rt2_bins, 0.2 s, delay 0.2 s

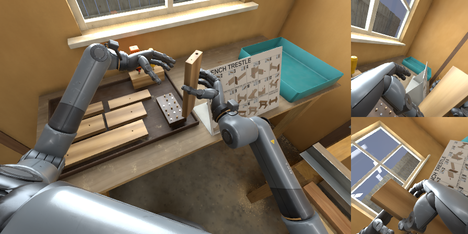R 532 86 1142, 24 97 1, 97 -24 0, 63, tips 17 7 124, 27 87 125, 6 87 125, -16 88 121. L 572 196 1127, -10 -89 -45, -99 11 -1, 94, tips 17 9 123, 29 -102 125, 6 -102 125, -18 -102 121. Base. Camera 122 21 1499, 57 17 -80, 29 -96 0

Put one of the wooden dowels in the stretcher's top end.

0 118 123 98 128 128 118 126 128 128 128 128 128 128 128 128 128 128 128 128 131 130 111 163 124 129 5 128 128 128 128 128 128 128 128 128 128 128 128 128 128 128
